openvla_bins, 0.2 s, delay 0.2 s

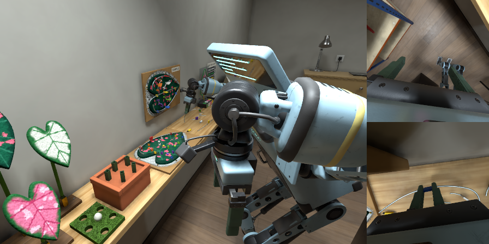R 26 -77 1418, -19 86 46, 37 -37 85, 21. L 83 163 396, 0 91 41, -4 -41 91, 110. Base. Camera 1390, 0 -91 -41

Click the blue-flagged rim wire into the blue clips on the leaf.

132 136 99 128 176 150 0 128 128 128 128 128 128 255 128 128 128
